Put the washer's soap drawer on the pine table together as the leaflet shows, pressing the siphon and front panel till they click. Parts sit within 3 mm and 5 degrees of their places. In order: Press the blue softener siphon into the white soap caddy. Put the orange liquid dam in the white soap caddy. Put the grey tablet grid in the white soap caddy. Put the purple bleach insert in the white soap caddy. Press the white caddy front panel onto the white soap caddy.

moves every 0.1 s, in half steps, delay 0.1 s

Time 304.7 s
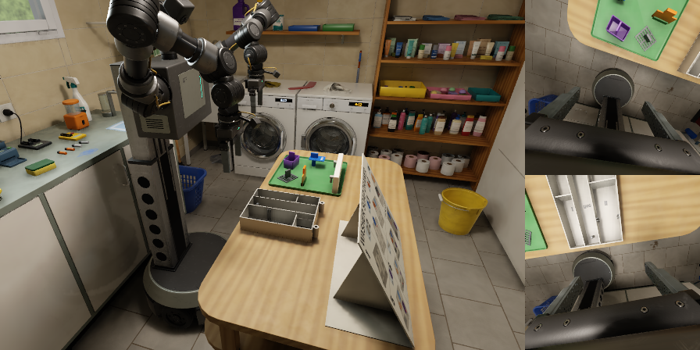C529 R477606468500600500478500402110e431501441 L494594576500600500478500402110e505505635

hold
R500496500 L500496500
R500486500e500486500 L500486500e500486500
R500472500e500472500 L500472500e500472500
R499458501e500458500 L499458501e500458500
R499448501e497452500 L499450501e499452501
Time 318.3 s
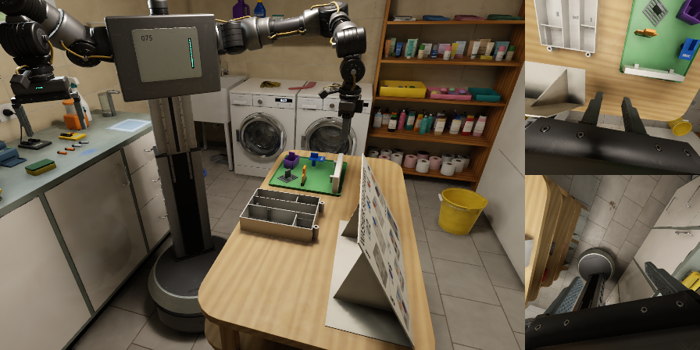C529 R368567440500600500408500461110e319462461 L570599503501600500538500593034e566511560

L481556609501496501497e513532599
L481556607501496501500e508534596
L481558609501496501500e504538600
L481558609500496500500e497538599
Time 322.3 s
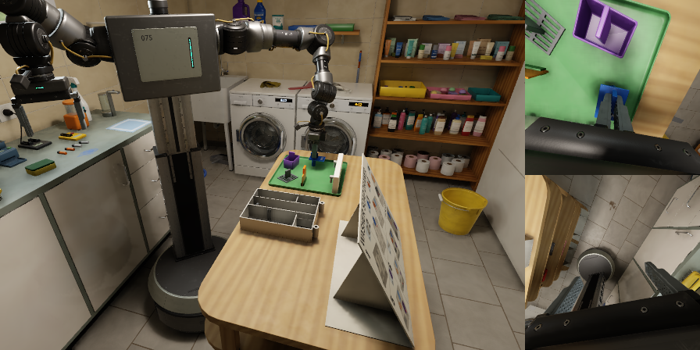C529 R368567440500600500408500461110e319462461 L559650571500600500534500594007e562530608

L499414499
L494406494e480476550
L484408476
L468420455501498501500
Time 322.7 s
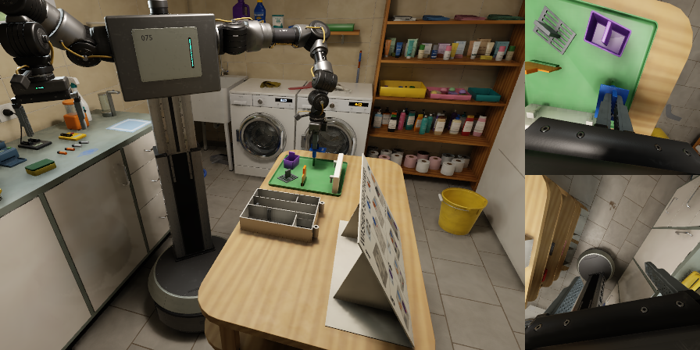C529 R368567440500600500408500461110e320462460 L558634570500600500534500594007e558525618

L452450426
L440476409
L433494400
L428498398
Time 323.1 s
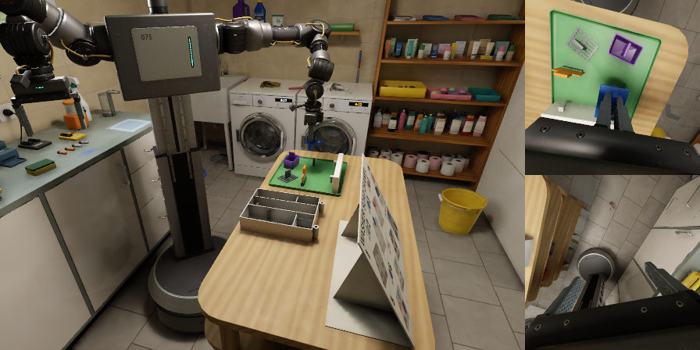C529 R368567440500600500408500461110e320462460 L549626557500600500533500594007e564527605

L429500401500498500500
L429498401
L430498400
L430500400
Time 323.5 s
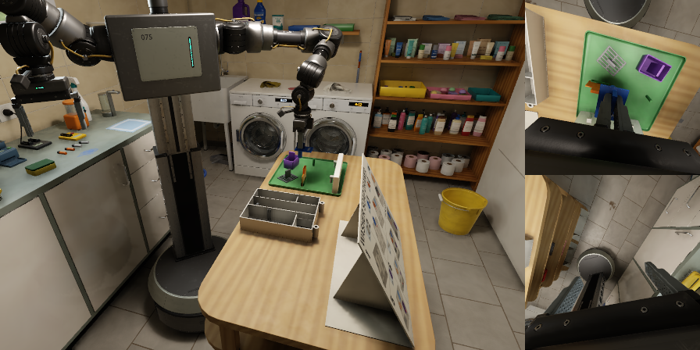C529 R368567440500600500408500461110e320462460 L535625537500600500532500595007e568532578

L430500400
L431500401e480496351
L431500401500498500500e470488352
L431498401e459488358
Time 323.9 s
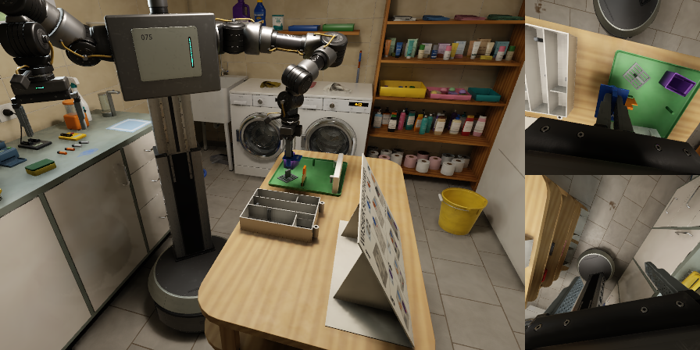C529 R368567440500600500408500461110e319462461 L522626518500600500532500595007e564532549

L429498401e447484364
L430498400e441486374
L431500401e435494385
L431502401499498501500e434504401
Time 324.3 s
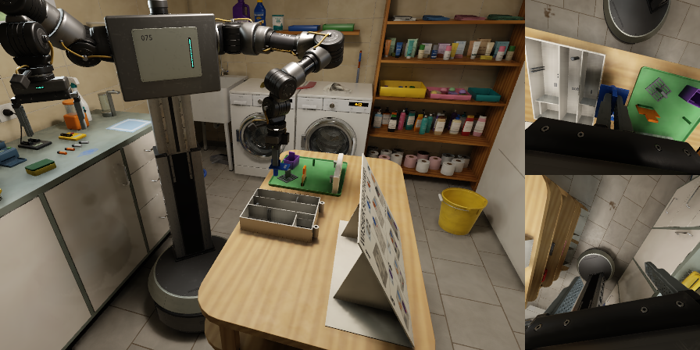C529 R368567440500600500408500461110e320462460 L509625499500600501531499595007e553530525

L434508407
L442520416
L458536443
L478544468
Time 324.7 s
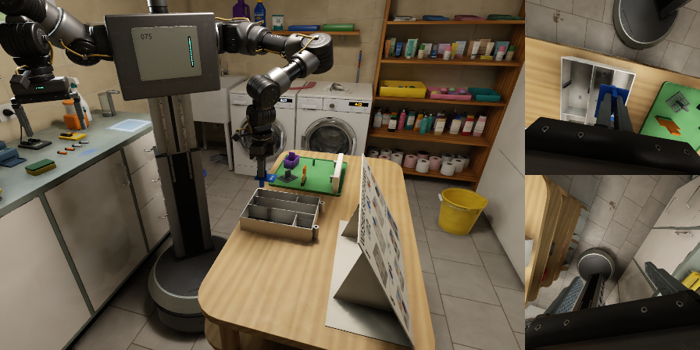C529 R368567440500600500408500461110e320462460 L496628482500600501530500595007e541534510

L494536492
L501516499
hold
hold
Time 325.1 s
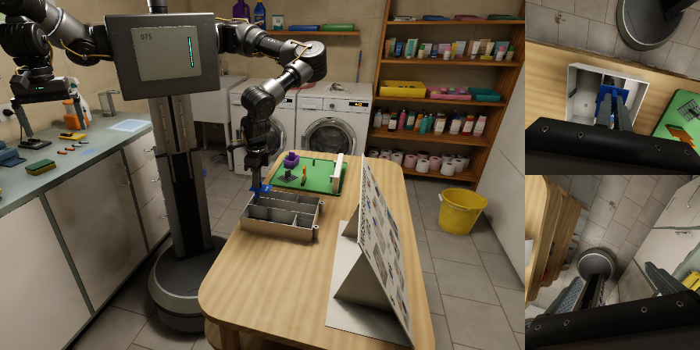C529 R368567440500600500408500461110e320462460 L495634479500600500530500595007e540537509

hold
hold
L500500500
hold
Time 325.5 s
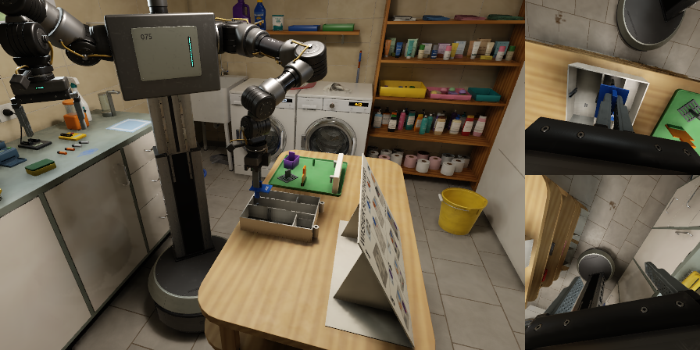C529 R368567440500600500408500461110e320462460 L495634479500600500530500595007e540537509

hold
L500514500499498499500
L500530500
L500536500
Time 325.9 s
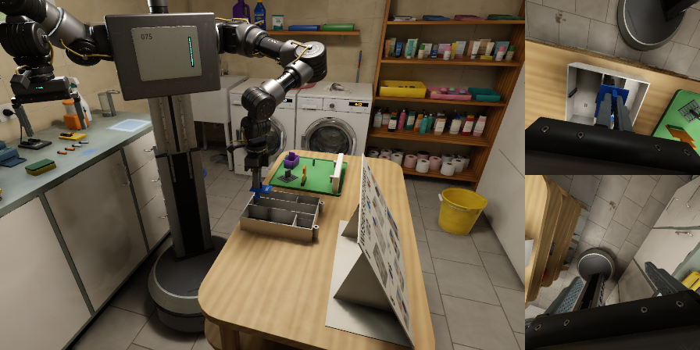C529 R368567440500600500408500461110e320462460 L495636479500600500530500596007e539539509

L501532501
L501526501
L500520503
L500512500
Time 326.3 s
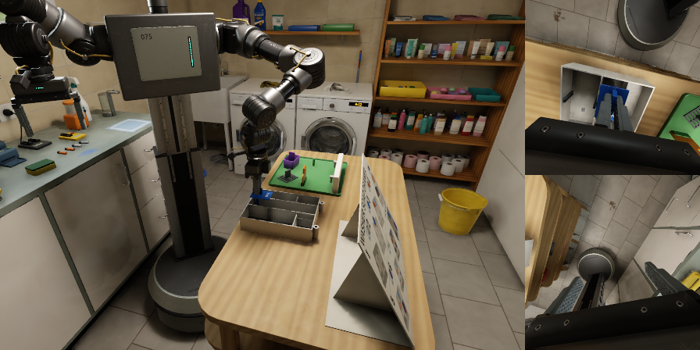C529 R368567440500600500408500461110e320462460 L495641480500600500529500596007e539543510

hold
hold
hold
L500514500
L500530500
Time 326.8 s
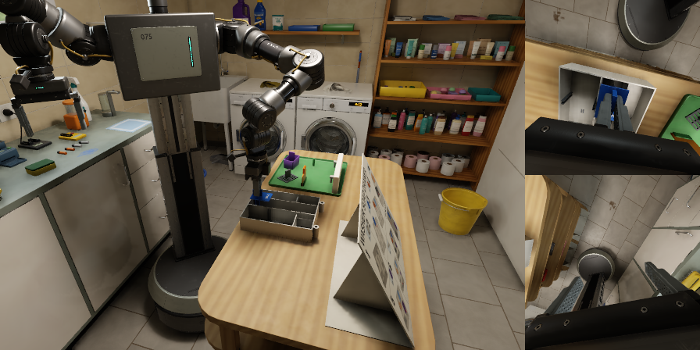C529 R368567440500600500408500461110e320462460 L495642479500600500530500596007e538544510

L499540501
L500538500e490522496
L500530500
L500524500
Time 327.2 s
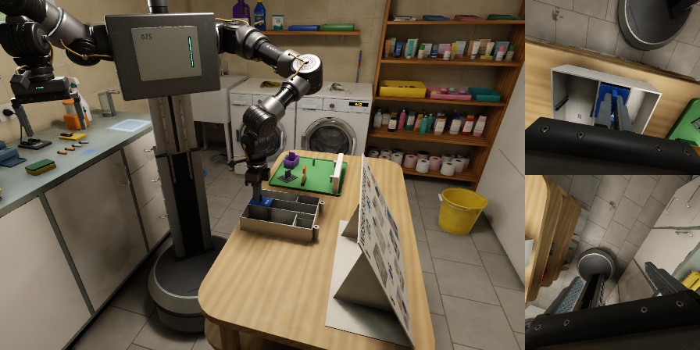C529 R368567440500600500408500461110e319462460 L495649479500600500530500596007e537548509

L499524501
L501528501
L501530501
L501528501
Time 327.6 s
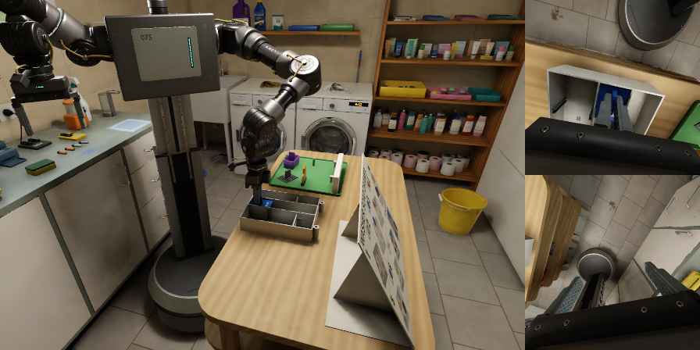C529 R367567441500600500408500461110e320462460 L495650479500600499530501596007e537548509

L501516501
L501504501
L501498501
L500492500
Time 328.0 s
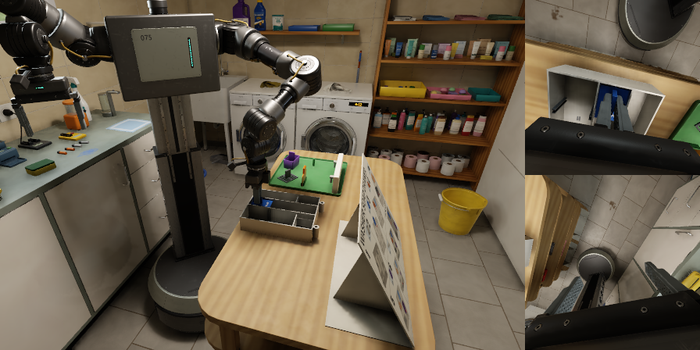C529 R368567440500600500408500461110e319462461 L495650479500600499530500596007e537548509

L499492501
hold
hold
hold
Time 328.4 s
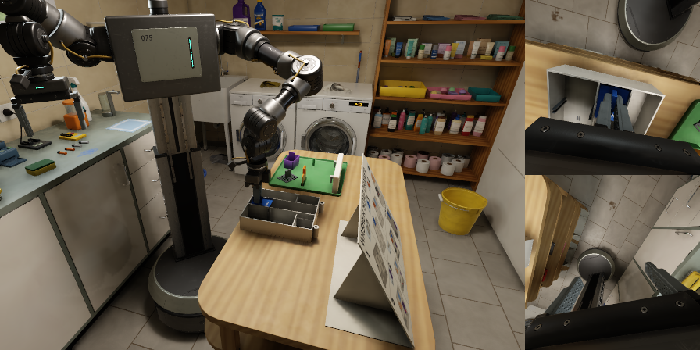C529 R368567440500600500408500461110e319462461 L494649480499600500530500596007e537548510

hold
hold
hold
L501502501
L501506501
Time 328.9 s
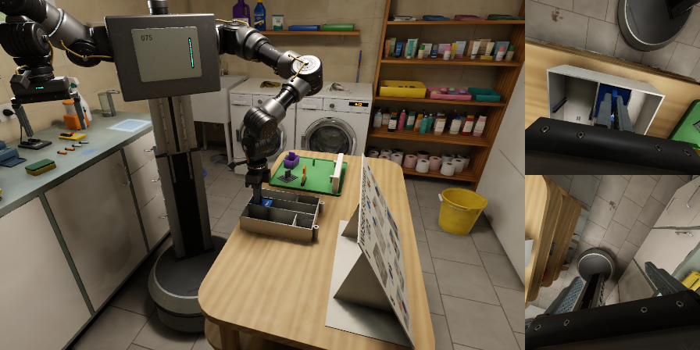C529 R368567440500600500408500461110e319462461 L495649479499600500530500596007e537548510

L500506500
L500502500500500500517
L500502500500500500500
hold
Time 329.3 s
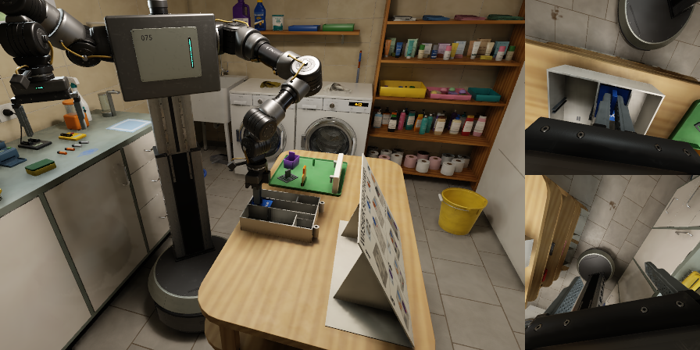C529 R368567440500600500408500461110e319462460 L495650479500600500530500596023e537548509

hold
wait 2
L500472500
L501444501500498500500
L512424511500490500500
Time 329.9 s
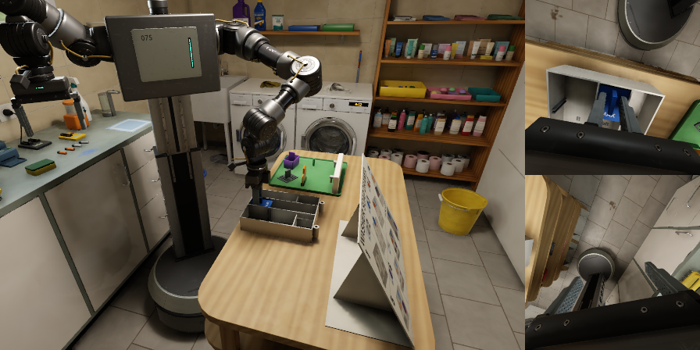C529 R368567440500600500408500461110e319462461 L495647479500600499530500596024e538545509

L523432528500478500500e534452522
L536454540500468500500
L542480546500462500503
L546496550501458501500
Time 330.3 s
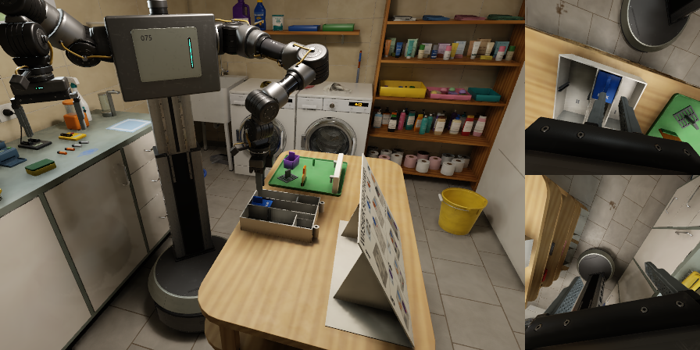C529 R368567440500600500408500461110e319462461 L499636485501600499515501599024e546539516

L545500549501458501500
L544500550501460501500
L542500549500460500500
L544500550500460500500
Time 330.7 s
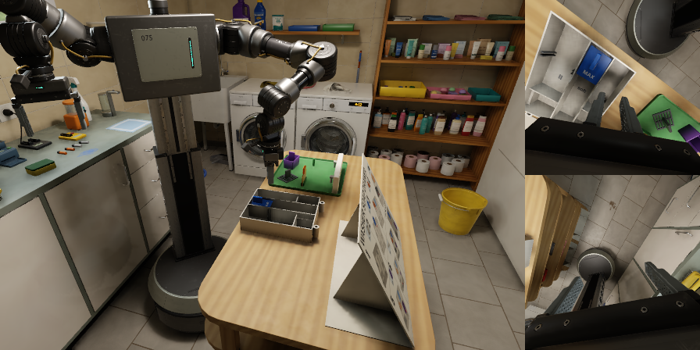C529 R368567440500600500408500461110e319462461 L508636494500600500487500599027e553539527

L545500549500458500500
L545500549500458500500
L545500549500458500503e528492560
L544500550500460500500e525490560
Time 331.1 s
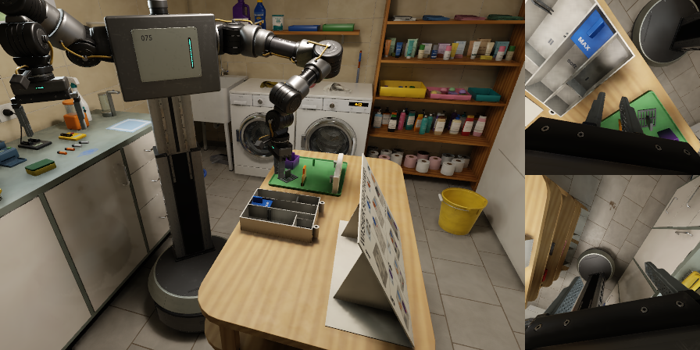C529 R368567440500600500408500461110e319462461 L517636503500600499460501592027e560539539

L544500550500460500500
L542500549500460500500
L545500549501460501500
L545500549501460501500
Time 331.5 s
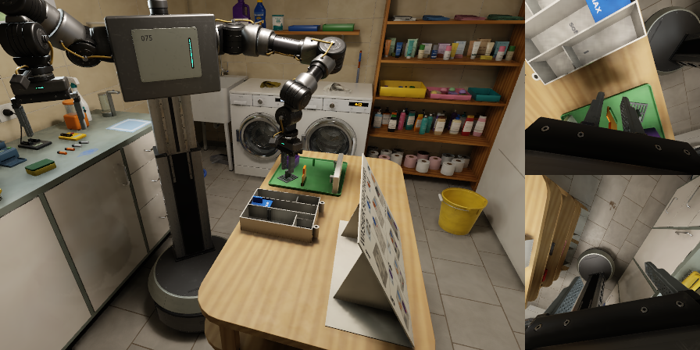C529 R368567440500600500408500461110e319462461 L525636513500600499437501578030e564537552

L546500550500458500500
L544500550500458500500
L544500550500458500503
L543500547500460500500
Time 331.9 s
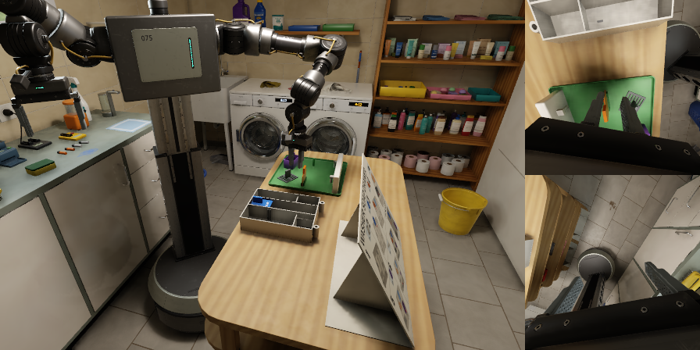C529 R368567440500600500408500461110e319462461 L534636522500600500418500557030e567536566

L542502546500462500500
L535508539500468500500
L526516528500476500500
L514514514
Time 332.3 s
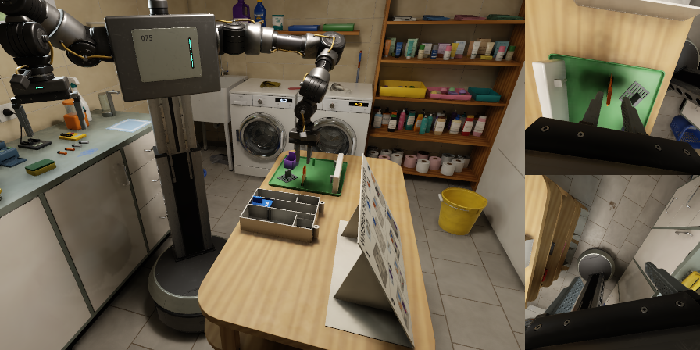C529 R368567440500600500408500461110e319462461 L541637530500600500407500536033e568535576

hold
hold
hold
L499500501
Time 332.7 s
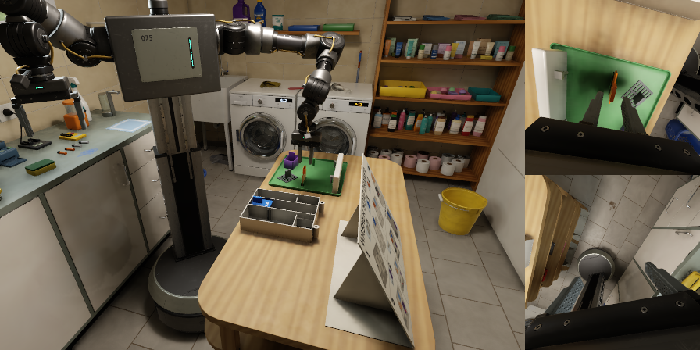C529 R368567440500600500408500461110e319462461 L543638531500600500406500533033e568536577

hold
hold
hold
L499526501
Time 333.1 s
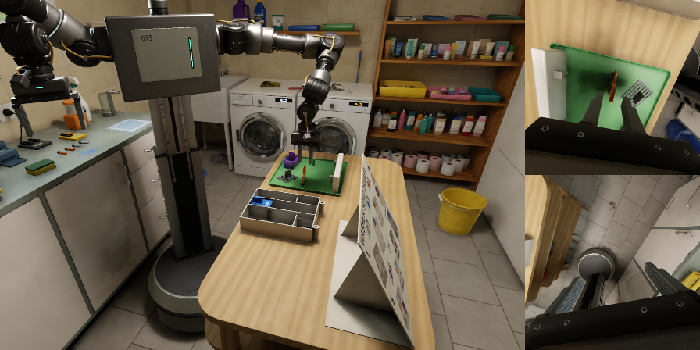C529 R368567440500600500408500461110e319462461 L543638532500600500406500533033e568536577

L499552501503498500500e498520479
L499558504e497524477
L501544501e498516484
L500524500
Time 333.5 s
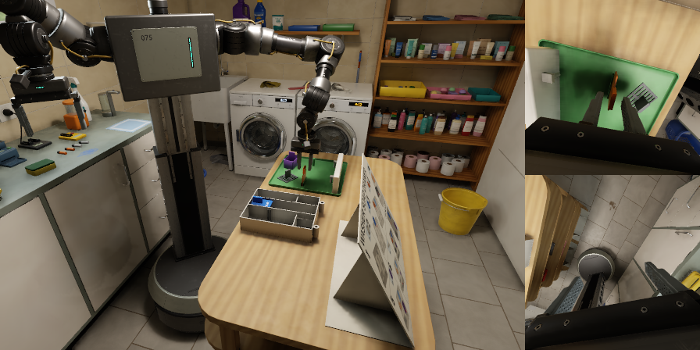C529 R368567440500600500408500461110e319462460 L543648532500600501405499532033e567540573

hold
hold
L499498501499500499467
L500500500
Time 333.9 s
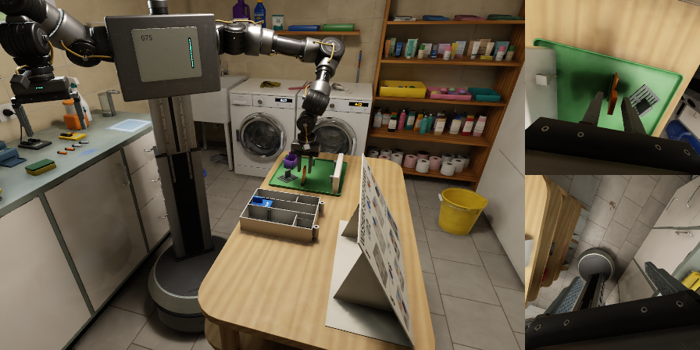C529 R368567440500600500408500461110e319462461 L542649532500600501405500532027e567540573

hold
hold
hold
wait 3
L500470500
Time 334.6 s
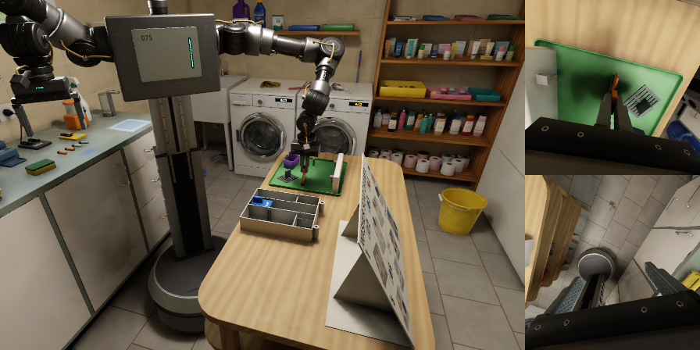C529 R368567440500600500408500461110e319462461 L543649532500600500405500532007e567540573

L500440500
L499410499
L494404494
L484408471
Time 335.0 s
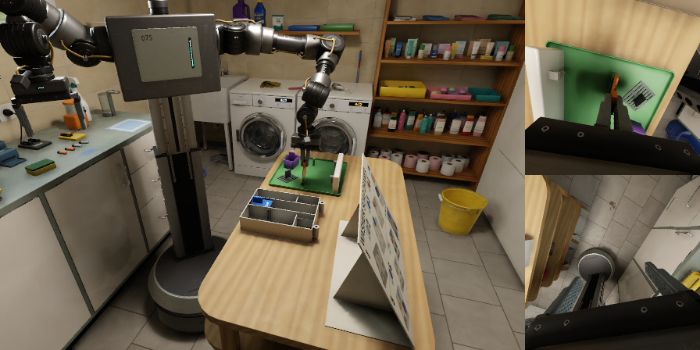C529 R368567440500600500408500461110e319462461 L542637532501600500405501532007e568534577

L470424444501500501500
L456452416e496484402
L444480399501498501500e489492376
L440496390
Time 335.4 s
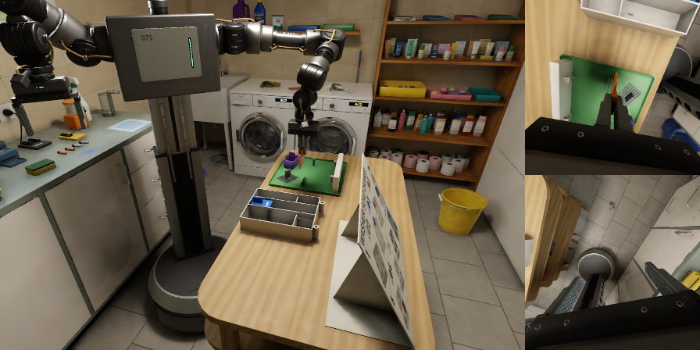C529 R368567440500600500408500461110e319462461 L536624521500600500405500532007e567530562

L437500390
L438498391
L438500394e453488375
L440498390e446484380
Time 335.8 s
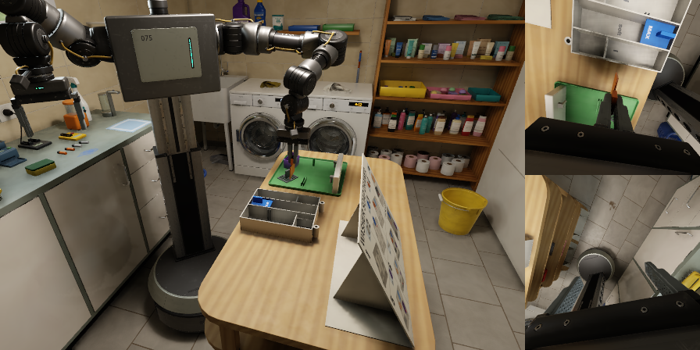C529 R368567440500600500408500461110e319462461 L526624502500600501405500531007e562531543

L440498390499498499500e438484383
L438500388
L440500390
L440502392
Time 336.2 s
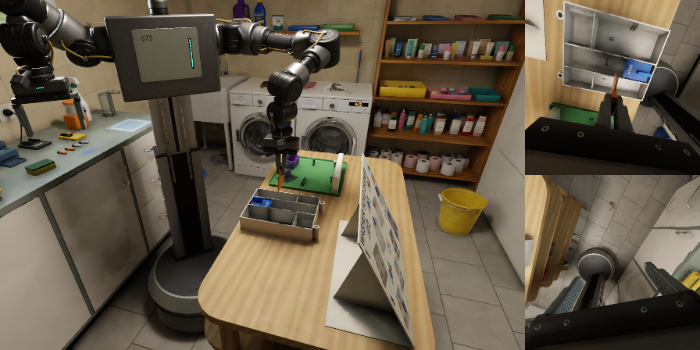C529 R368567440500600500408500461110e319462461 L513624478500600501405500530007e547529516

L444506402
L459524425
L475538454
L490536482
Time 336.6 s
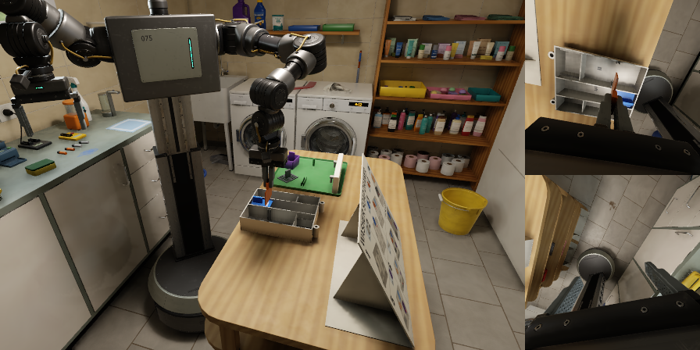C529 R368567440500600500408500461110e319462461 L503627461500600501405500530007e535533504

L498516496497498500500
hold
hold
hold
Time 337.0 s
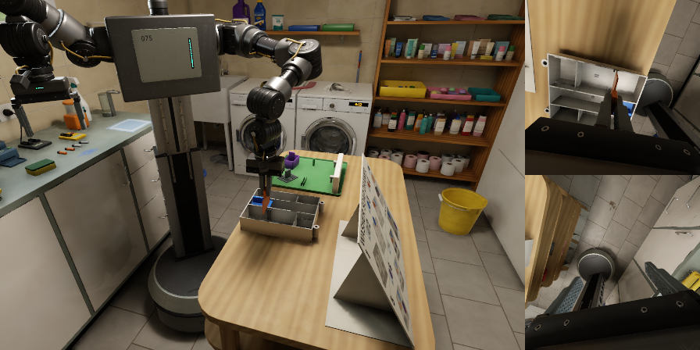C529 R368567440500600500408500461110e319462461 L502630460500600499404500530007e535535504

hold
hold
hold
hold
